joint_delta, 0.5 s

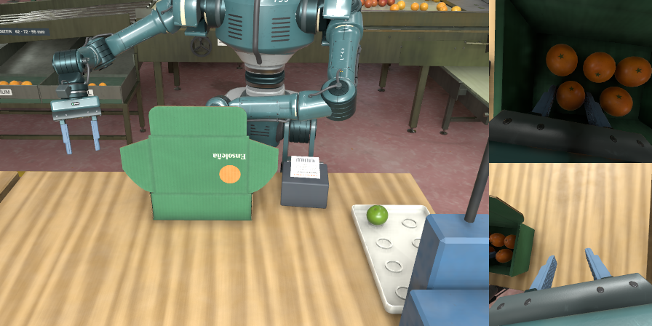R joints 30 59 -23 98 -110 78 -12, 511 -359 162, 38 24 -90, 53 -85 0, 55. L joints 62 6 -94 91 -133 87 95, 406 -41 32, 25 6 -97, 11 -99 -3, 52. Torso joints 485. Base. Camera 1408 244 692, -85 -19 -49, -22 98 1

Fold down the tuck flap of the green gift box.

R499500500500499499500500 L507503505511507509502507
